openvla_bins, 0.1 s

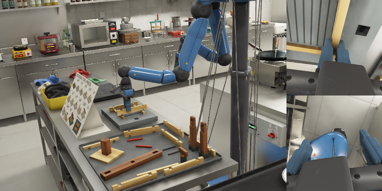R 270 -203 2365, -14 88 45, 60 -29 75, 94. L -90 77 1848, 7 95 31, 43 25 -87, 11. Base. Camera 719, -7 -95 -31

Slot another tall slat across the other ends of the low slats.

128 128 128 128 128 128 255 128 129 129 128 128 128 0 128 128 128
